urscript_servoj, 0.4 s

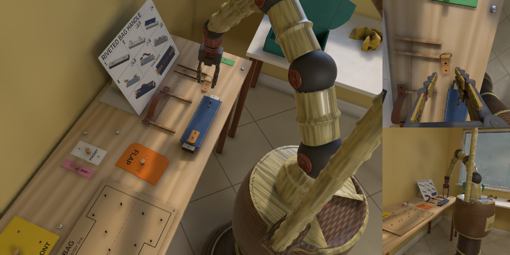R joints 20 40 16 88 1 36 -142, 628 -212 63, 0 1 -100, -85 -53 0, 50. Torso joints 266. Base. Camera -32 624 1172, 38 -45 -81, -69 -72 7
servoj([0.3442, 0.7049, 0.2815, 1.5327, 0.0089, 0.6217, -2.4825])
rq_move(158)
set_torso([0.266])
set_base([0.000, 0.000, 0.0000])

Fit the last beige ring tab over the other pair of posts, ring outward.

servoj([0.3590, 0.7304, 0.2734, 1.4984, 0.0105, 0.6312, -2.5174])
set_base([0.000, 0.000, -0.0001])
